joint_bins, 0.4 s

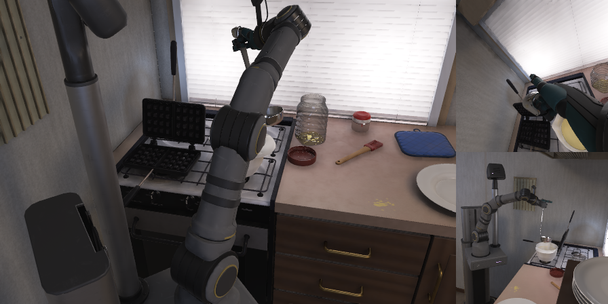R joints -20 20 18 54 50 80 34, 337 398 406, -75 59 -30, 66 64 -39, 0, tips 55 81 66, 19 36 49, 4 39 47. Torso joints 525. Camera -168 -510 730, 42 74 -52, 86 -50 -3

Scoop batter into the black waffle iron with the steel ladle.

131 113 136 160 164 99 130 0 128 128 128 128 128 128 128 128 128 128
